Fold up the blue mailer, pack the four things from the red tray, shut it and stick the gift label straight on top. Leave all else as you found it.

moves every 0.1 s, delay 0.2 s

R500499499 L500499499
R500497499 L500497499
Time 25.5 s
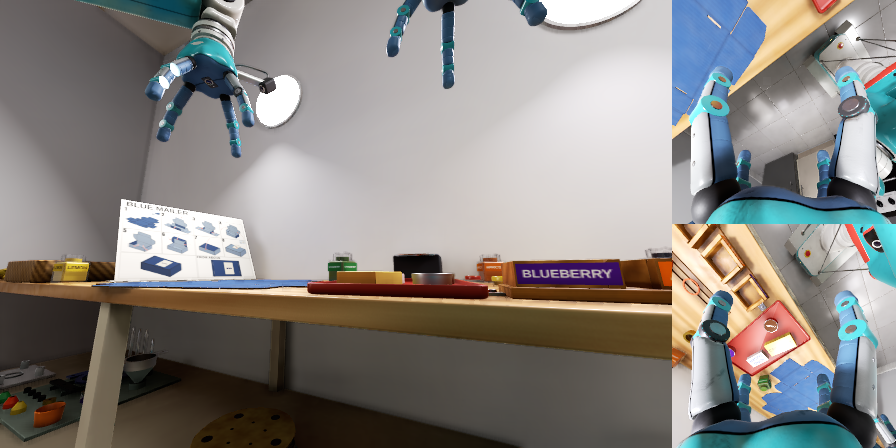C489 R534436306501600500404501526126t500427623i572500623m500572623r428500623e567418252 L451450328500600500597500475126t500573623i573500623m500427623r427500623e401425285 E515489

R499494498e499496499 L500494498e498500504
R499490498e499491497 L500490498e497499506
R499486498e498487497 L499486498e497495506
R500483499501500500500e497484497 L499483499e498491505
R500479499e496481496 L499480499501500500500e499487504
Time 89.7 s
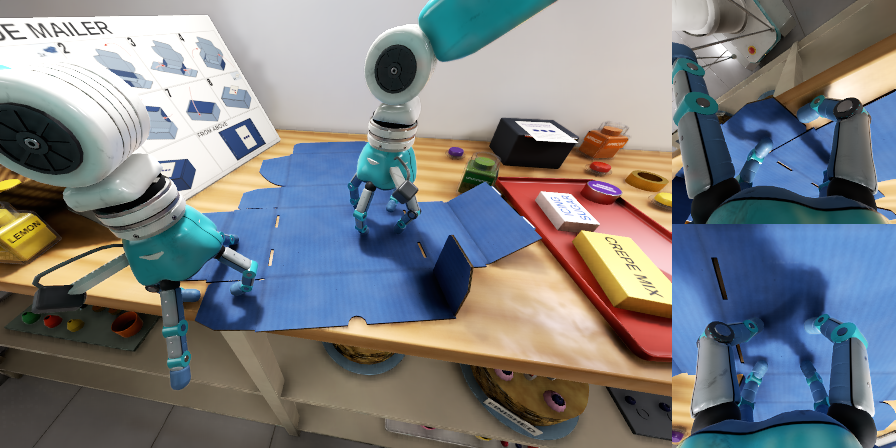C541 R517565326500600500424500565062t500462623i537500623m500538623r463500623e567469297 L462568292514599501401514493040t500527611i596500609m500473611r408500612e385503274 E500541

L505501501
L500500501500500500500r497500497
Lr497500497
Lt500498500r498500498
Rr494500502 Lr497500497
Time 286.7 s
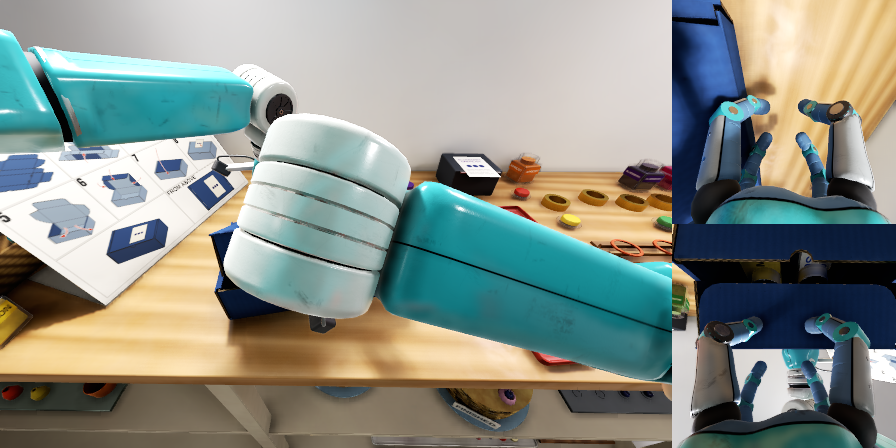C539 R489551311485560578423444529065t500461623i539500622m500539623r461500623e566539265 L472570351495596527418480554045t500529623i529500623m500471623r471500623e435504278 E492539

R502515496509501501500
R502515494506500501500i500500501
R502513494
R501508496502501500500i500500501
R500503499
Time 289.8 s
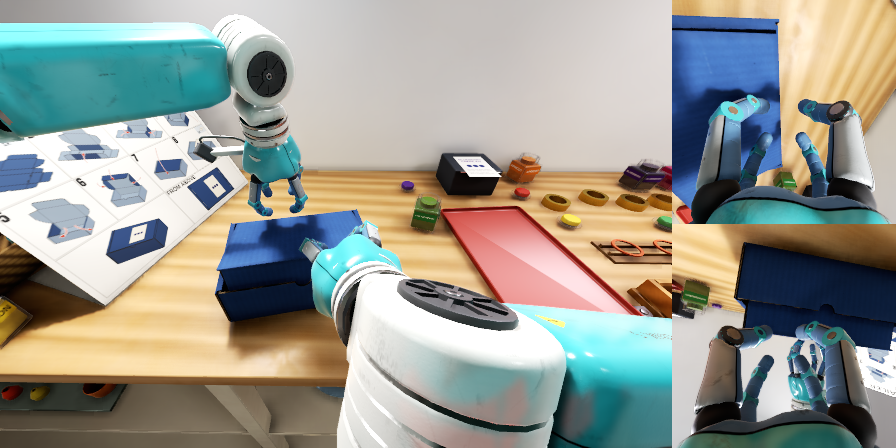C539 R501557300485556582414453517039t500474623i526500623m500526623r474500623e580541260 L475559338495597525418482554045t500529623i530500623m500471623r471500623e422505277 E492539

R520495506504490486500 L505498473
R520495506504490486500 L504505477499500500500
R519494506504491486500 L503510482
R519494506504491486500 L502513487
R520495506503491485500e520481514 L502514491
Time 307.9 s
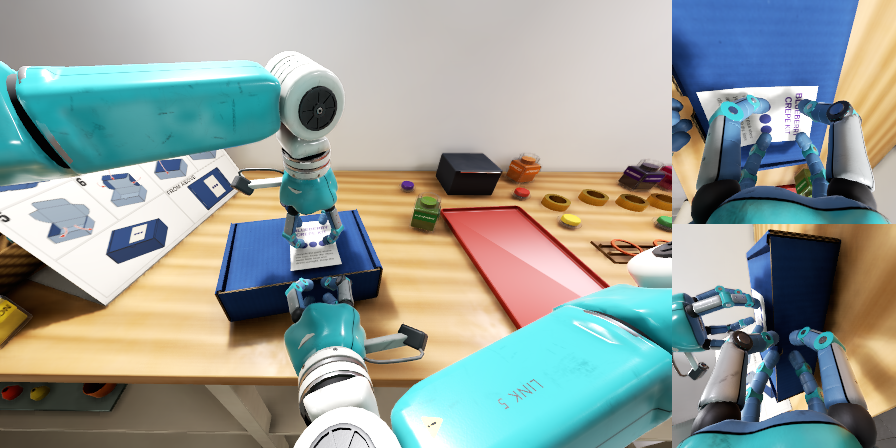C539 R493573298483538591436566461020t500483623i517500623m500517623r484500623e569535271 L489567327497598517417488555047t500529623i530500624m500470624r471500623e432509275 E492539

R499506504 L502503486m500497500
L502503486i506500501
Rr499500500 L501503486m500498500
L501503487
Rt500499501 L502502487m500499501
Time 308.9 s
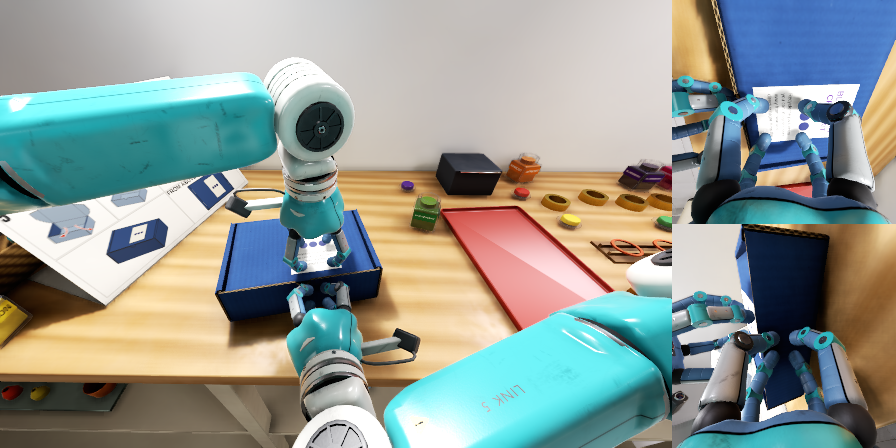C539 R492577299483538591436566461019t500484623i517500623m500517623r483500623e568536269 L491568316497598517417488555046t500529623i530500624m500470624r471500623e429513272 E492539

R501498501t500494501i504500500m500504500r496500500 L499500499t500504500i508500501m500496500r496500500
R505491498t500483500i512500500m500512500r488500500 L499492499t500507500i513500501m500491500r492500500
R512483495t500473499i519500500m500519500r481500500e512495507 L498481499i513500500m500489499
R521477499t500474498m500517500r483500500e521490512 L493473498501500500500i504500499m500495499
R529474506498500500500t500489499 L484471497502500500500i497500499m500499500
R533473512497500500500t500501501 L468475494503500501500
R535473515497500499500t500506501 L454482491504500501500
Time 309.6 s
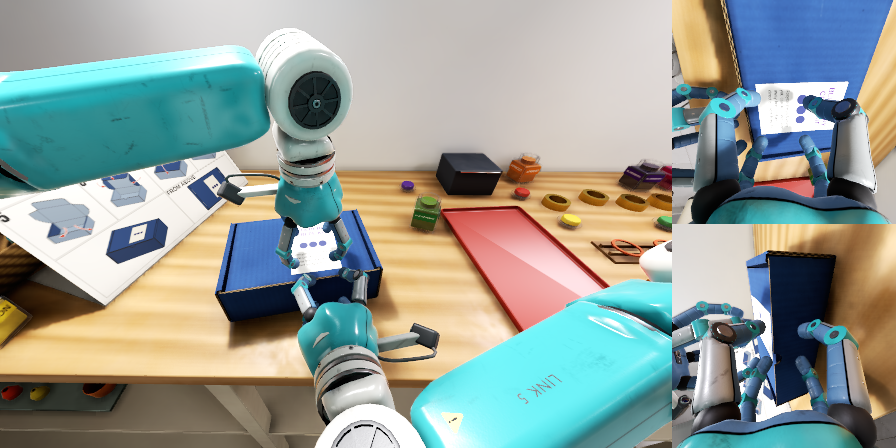C539 R497571298483538591436566461057t500461623i532500623m500531623r469500623e573534272 L489561315497598517417488555061t500536623i542500624m500462623r464500623e426511273 E492539

R536473517497500499500t500505501 L447486489505500501500m500501500
R536473517497500500500 L447487489505500501500
R534475516497500500500e537472510 L450488490505500501500i499500500
R531478514e532472508 L453489491504500501500
R524482511499500499500e525478504 L463491492503500501500
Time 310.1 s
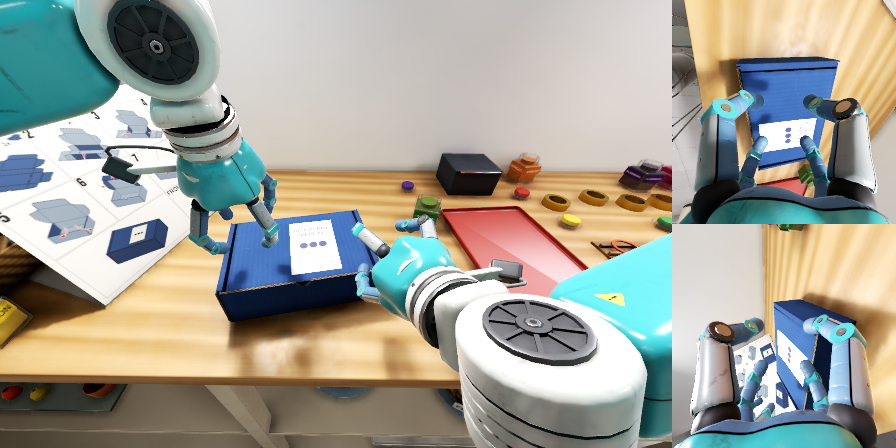C539 R517557307483544588436563456060t500463623i536500623m500537623r463500623e595523279 L466551311496597525418482554060t500536623i538500623m500463623r463500623e403509268 E492539

R516487507498500500500 L475493495502500501500
R508493504499500500500 L488496497501500501500
R503497501
hold
hold
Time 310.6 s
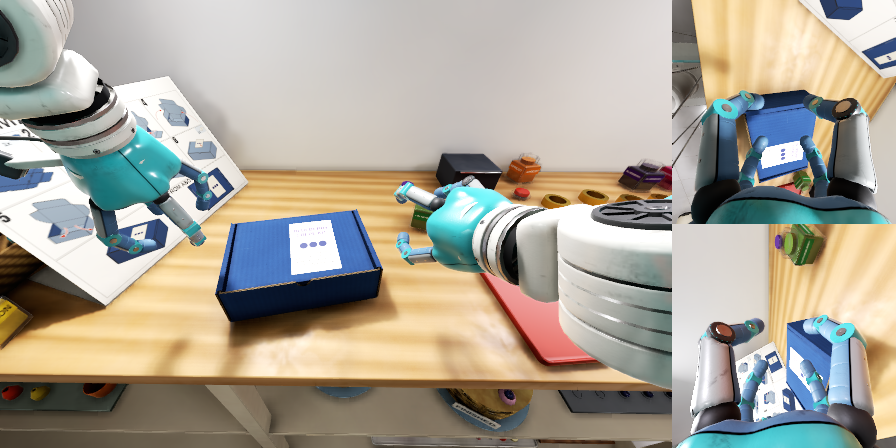C539 R528549312483547587437562454060t500463623i537500623m500537623r463500623e607512281 L449548308494595530418478553060t500536623i537500623m500463623r463500623e387506261 E492539

hold
hold
hold
R500499499
hold
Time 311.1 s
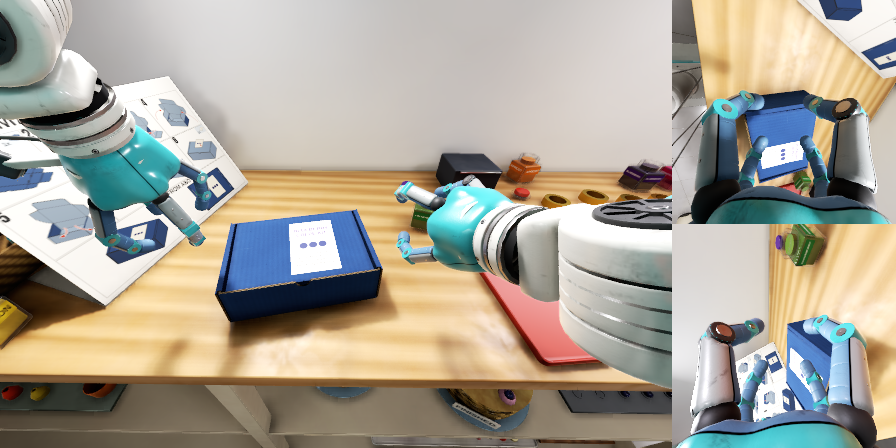C539 R528549312483547587437562454060t500463623i537500623m500537623r463500623e607512281 L449548308494595530418478553060t500536623i537500623m500463623r463500623e387506261 E492539

hold
R500499499
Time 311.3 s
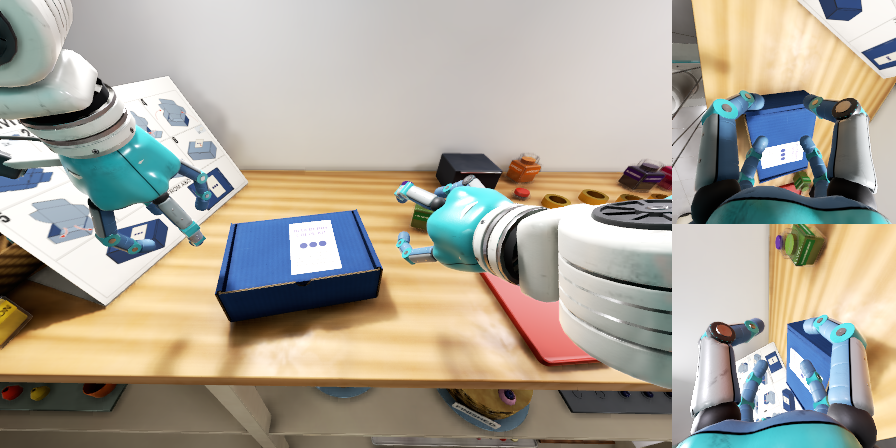C539 R528549312483547587437562454060t500463623i537500623m500537623r463500623e607512281 L449548308494595530418478553060t500536623i537500623m500463623r463500623e387506261 E492539

done
